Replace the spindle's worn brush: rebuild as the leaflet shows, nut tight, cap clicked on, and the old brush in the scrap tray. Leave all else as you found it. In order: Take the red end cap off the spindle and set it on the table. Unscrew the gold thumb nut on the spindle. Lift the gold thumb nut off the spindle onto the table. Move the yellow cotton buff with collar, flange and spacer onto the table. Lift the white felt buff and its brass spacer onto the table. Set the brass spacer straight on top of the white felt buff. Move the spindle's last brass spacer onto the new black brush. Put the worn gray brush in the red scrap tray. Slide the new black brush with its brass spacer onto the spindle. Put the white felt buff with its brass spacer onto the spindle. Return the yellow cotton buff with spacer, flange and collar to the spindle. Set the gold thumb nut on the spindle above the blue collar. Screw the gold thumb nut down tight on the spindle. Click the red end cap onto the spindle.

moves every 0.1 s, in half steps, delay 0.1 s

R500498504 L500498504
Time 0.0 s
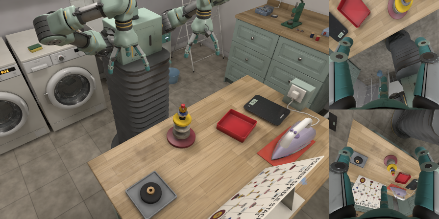C543 R463625455500600500578500562142t500418647i571541647m429541647e397588454 L539630495500600500422500437142t500582647i571459647m429459647e567588558

hold
R500500504e504498494 L500500504e505500496
Re502492488 Le510494494
Re500486485 Le514490492
Re500484483 Le518486491
Re499484481 Le518486491
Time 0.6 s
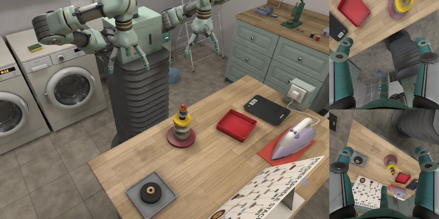C543 R463625455500600500578500562142t500418647i571541647m429541647e396586452 L539630495500600500422500437142t500582647i571459647m429459647e569587557

R499498503e502484482 L499498503e516486491
R499496503e500484485 Le514488492
Re503488490
hold
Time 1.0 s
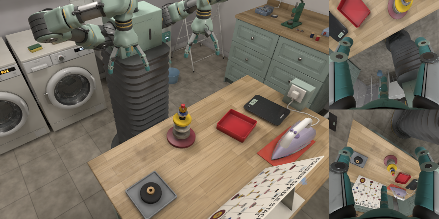C543 R463625455500600500578500562142t500418647i571541647m429541647e395583450 L539630495500600500422500437142t500582647i571459647m429459647e571584556

hold
hold
hold
R501496504
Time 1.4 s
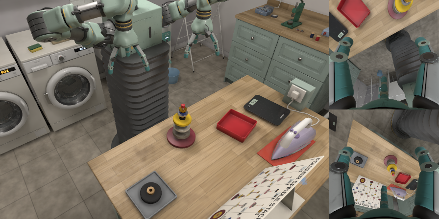C543 R463625455500600500578500562142t500418647i571541647m429541647e395583450 L539631495500600500422500437142t500582647i571459647m429459647e572584556

hold
hold
B504493499
B511481496
B518467493
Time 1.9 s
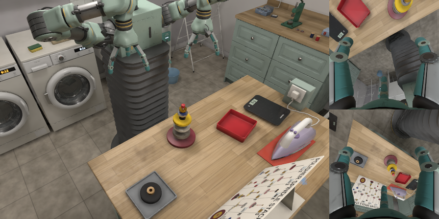C543 R463624454500600499578501562142t500418647i571541647m429541647e394583447 L539630494500600499422499438142t500582647i571459647m429459647e570584553

B522460492
B521461492
B515472494
hold
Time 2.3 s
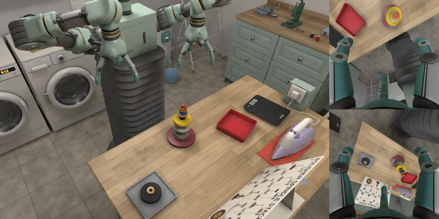C543 R452626433500600501580499560142t500418647i571541647m429541647e385583433 L528631471500600502420501439142t500582647i571459647m429459647e563584535

hold
hold
hold
hold
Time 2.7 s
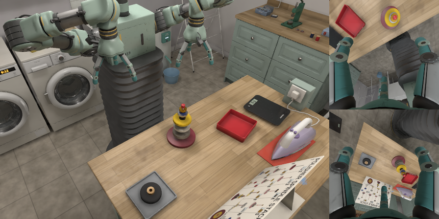C543 R454623440500600499579501561142t500418647i571541647m429541647e386582433 L531630478499600499421499439142t500582647i571459647m429459647e565584537

hold
hold
hold
hold
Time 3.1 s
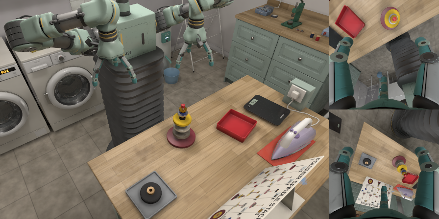C543 R452626435500600501580499560142t500418647i571541647m429541647e384583433 L529631472500600501420501440142t500582647i571459647m429459647e563584534

hold
hold
hold
L510510509500512500500
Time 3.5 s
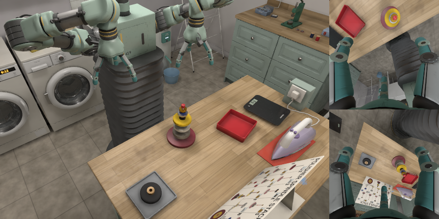C543 R453624438500600500580500561142t500418647i571541647m429541647e385583433 L530630475500600500420500439142t500582647i571459647m429459647e564584535

L523522519500526500500
L547540542500546500500
L565552560500562500500
L579562574500572500500
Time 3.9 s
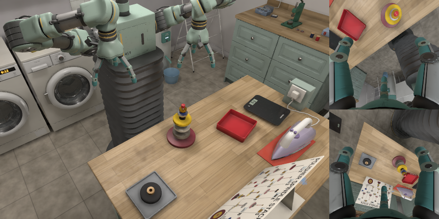C543 R452625436500600500580500560142t500418647i571541647m429541647e384583433 L536636479500600500409500458142t500582647i571459647m429459647e569587542

L585568578500578500500
L584568576500578500500
L583570573500580500500
R498498501 L581568569500578500500
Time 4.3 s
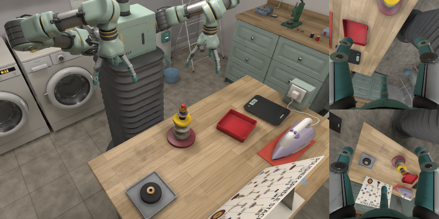C543 R453625437500600500580500560142t500418647i571541647m429541647e384583433 L550648492500600500400500502142t500582647i571459647m429459647e577595557

L576564567500574500500
L563552557500562500500
L546538544499546498500
L526520526499526498500
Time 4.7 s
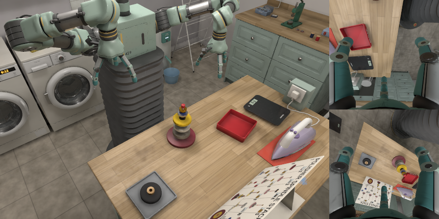C543 R453625437500600500580500560142t500418647i571541647m429541647e385583433 L562658502500600500408500540142t500582647i571459647m429459647e581601570

hold
hold
hold
L497496499500500500500
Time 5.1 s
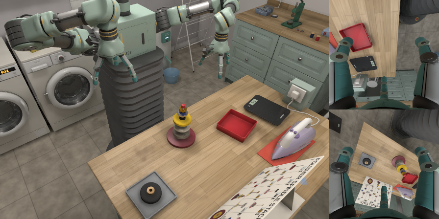C543 R453625437500600500580500560142t500418647i571541647m429541647e385583433 L563659503500600500410500544142t500582647i571459647m429459647e582602572

hold
Re501492504
Re498476516
Re496460527 L497498503
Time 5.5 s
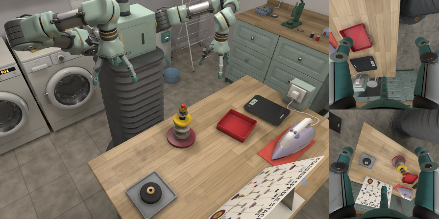C543 R453625437500600500580500560142t500418647i571541647m429541647e384582434 L563659503500600500410500544142t500582647i571459647m429459647e582602572

Re494452535
Re496450538
Re499448541
Re502448542
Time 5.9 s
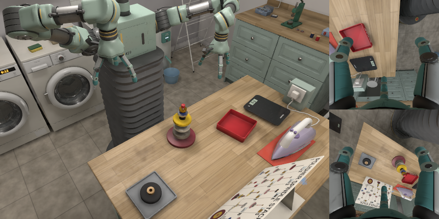C543 R453625437500600500580500560142t500418647i571541647m429541647e383574440 L563659503500600500410500544142t500582647i571459647m429459647e582602572

Re505446545
Re508446548
Re512446551
R488496496499504498500e503458546
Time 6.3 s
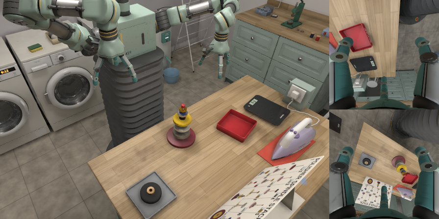C543 R453625437500600500580500560142t500418647i571541647m429541647e383565448 L563659503500600500410500544142t500582647i571459647m429459647e582602572

R463488478498516494500e472486528
R436482459496528491500e439512515
R415482448497536488500e417532507
R406486447499538486500e413540509
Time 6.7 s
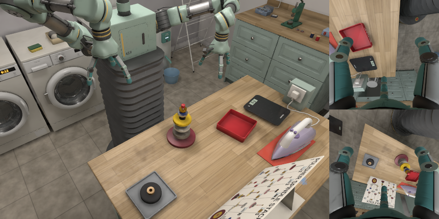C543 R445623431504600498587497550142t500418647i571541647m429541647e375564453 L564659503500600499410500544142t500582647i571459647m429459647e582602572

R404492452500536485500e413548509
R408496459502534484500e415554508
R415502465507532484500
R421508469508530482500
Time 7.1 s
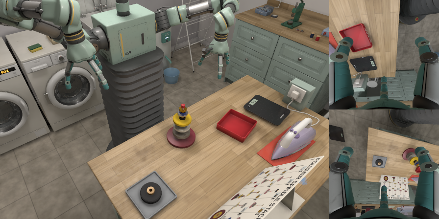C543 R430622423514599498594488531142t500418647i571541647m429541647e359573455 L563659503500600500410500544142t500582647i571459647m429459647e582602572

R427516473510528481500
R430524476510524481500
R436530480512522480500
R444534484513520480500
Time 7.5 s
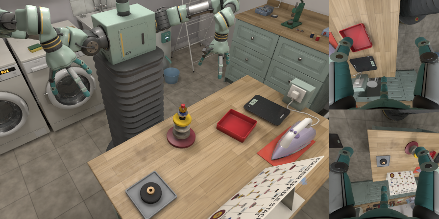C543 R418626419525597502596475515142t500418647i571541647m429541647e346587456 L563659503500600500410500544142t500582647i571459647m429459647e582602572

R455538485513518478500
R467542487515514477500
R478546489515510479500e473606481
R488550492517508478500e484606476
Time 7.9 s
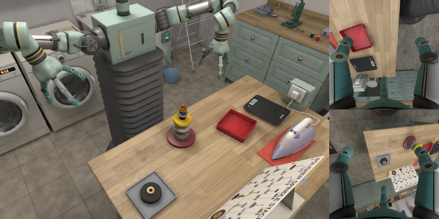C543 R412633416539592507592461504142t500418647i571541647m429541647e339604454 L563659503500600500410500544142t500582647i571459647m429459647e582602572

R500552494517506478500e492608475
R510552494515502479500e502602473
R523550497515498479500
R532548500516496481500
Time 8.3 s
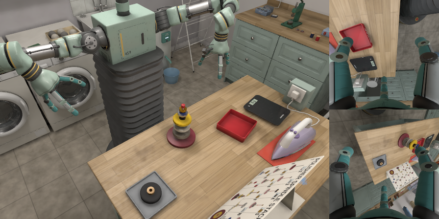C543 R414642414550585515586449498142t500418647i571541647m429541647e339623449 L563659503500600500410500544142t500582647i571459647m429459647e582602572

R542546503516494481500
R551544503514492481500
R563538507512488482500
R571534511512484482500
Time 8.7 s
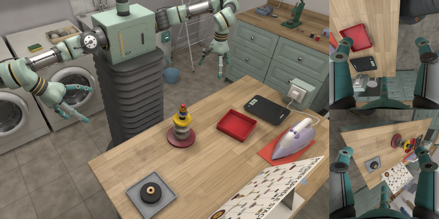C543 R422649414559577524580440496142t500418647i571541647m429541647e343634445 L563659503500600500410500544142t500582647i571459647m429459647e582602572

R581526513511482485500
R588522515509480486500
R594514519506478489500
R599508523504478490500
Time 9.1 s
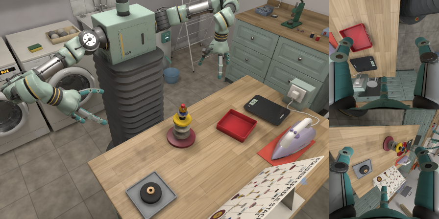C543 R437654416561570536575434501142t500418647i571541647m429541647e355646436 L563659503500600500410500544142t500582647i571459647m429459647e582602572

R602502528503476492500
R603498532502474493500
R605492536500472496500
R604488540499472496500
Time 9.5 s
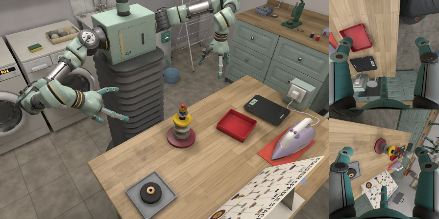C543 R454654421558567546571431511142t500418647i571541647m429541647e371652428 L563659503500600500410500544142t500582647i571459647m429459647e582602572

R604482545496472500500
R602480550492472501500
R599476553489472504500
R596476557487472505500
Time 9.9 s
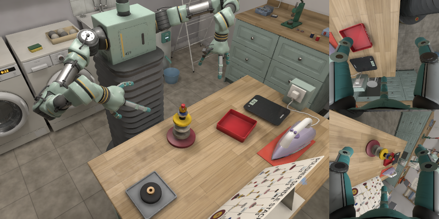C543 R471652429549569553569432526142t500418647i571541647m429541647e390651422 L563659503500600500410500544142t500582647i571459647m429459647e582602572

R590474559485472506500
R585474561483472507500
R578474561480474510500
R574474561477474511500
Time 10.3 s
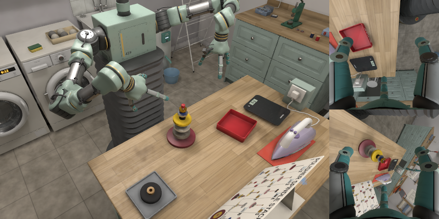C543 R486648438537576553566438543142t500418647i571541647m429541647e408644419 L563659503500600500410500544142t500582647i571459647m429459647e582602572

R569476559473476513500
R564476558471476514500
R557478557469478514500
R551480553465480516500
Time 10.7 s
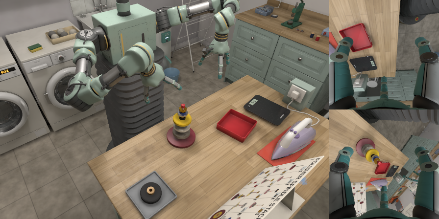C543 R497645448523587544563452561142t500418647i571541647m429541647e425632419 L563659503500600500410500544142t500582647i571459647m429459647e582602572

R544482547463484515500
R538482541461486515500
R533482534459488516500
R528482528457488517500
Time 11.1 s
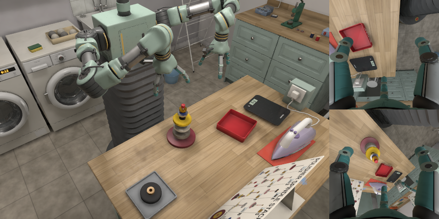C543 R504642454511596525560474575142t500418647i571541647m429541647e438618423 L563659503500600500410500544142t500582647i571459647m429459647e582602572

R523482521455490518500
R518482512457494517500
hold
R501492502484500504500
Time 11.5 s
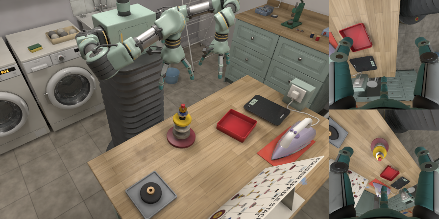C543 R508640456500600502558499581142t500418647i571541647m429541647e447604430 L564659504500600500410500544142t500582647i571459647m429459647e582602572

hold
hold
hold
hold
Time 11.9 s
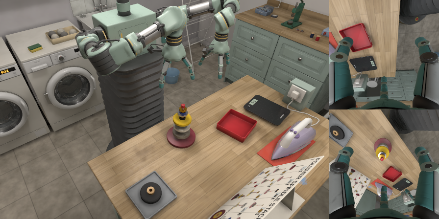C543 R508640456500600500558500581142t500418647i571541647m429541647e447603430 L563659503500600500410500544142t500582647i571459647m429459647e582602572

hold
R495496504
R495496504
hold
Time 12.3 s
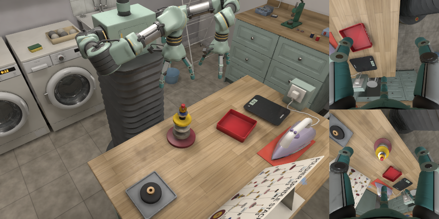C543 R508640456500600500558500581142t500418647i571541647m429541647e447603430 L564659504500600500410500544142t500582647i571459647m429459647e582602572

hold
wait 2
Rt500501500i499500500m501500500
R504510499t500509500i492496500m508496500
R513528495t500512500i490494500m510494500
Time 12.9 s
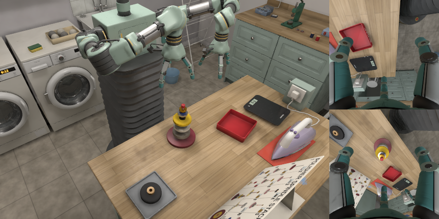C543 R508640456500600500558500581142t500419647i570541647m430541647e447604430 L563659503500600500410500544142t500582647i571459647m429459647e582602572

R528554489t500511500i491494500m509494500e523546499
R540574486t500508499i491495499m509495499e533560502
R547586483502498499500t500506500i491495500m509495500e538570504
R547588483t500505500i491495500m509495500
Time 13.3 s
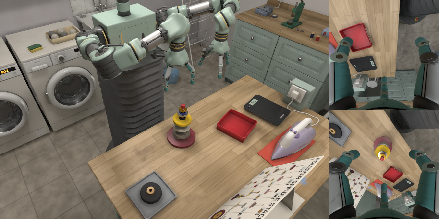C543 R513649455500600500558500581116t500433647i557533647m443533647e451612430 L563659503500600500410500544142t500582647i571459647m429459647e582602572

R537572485t500506500i490494500m510494500
R526554490t500507500i490494500m510494500
R513528495t500508500i490494500m510494500
Rt500508500i490494500m510494500
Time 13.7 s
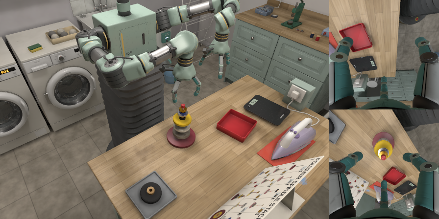C543 R520661452500600501558500582093t500441647i545526647m455526647e455620431 L564659503500600500410500544142t500582647i571459647m429459647e582602572

Rt500508500i490494500m510494500
Rt500508500i490494500m510494500
Rt500509500i490494500m510494500
Rt500512500i495497500m505497500
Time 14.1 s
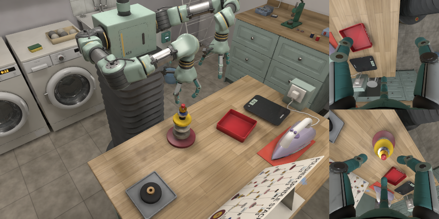C543 R521662452500600500558500582068t500451647i533519647m467519647e455620431 L563659503500600499410500544142t500582647i571459647m429459647e582602572

Rt500512500i496497500m504497500
R496496500t500512500
R495496498t500506498i489494496m511494496
Rt500503500i499500500m501500500
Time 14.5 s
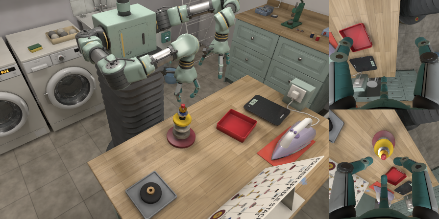C543 R521662452500600501558499582049t500466647i528516647m472516647e455620431 L563659503500600500410500544142t500582647i571459647m429459647e582602572

Rt500501500
Rt500501501
hold
hold
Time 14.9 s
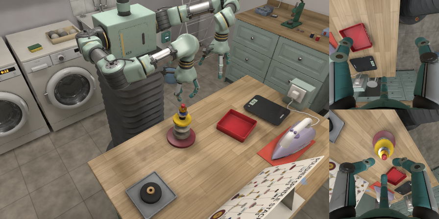C543 R520662452500600501558499582047t500468647i527516647m473516647e455620431 L563659503500600500410500544142t500582647i571459647m429459647e582602572

R496518501t500505500i495497500m505497500
R496540501
R496564501t500505500i495497500m505497500
R496570501498502501500t500505500i495497500m505497500
R496562501t500505500i495497500m505497500
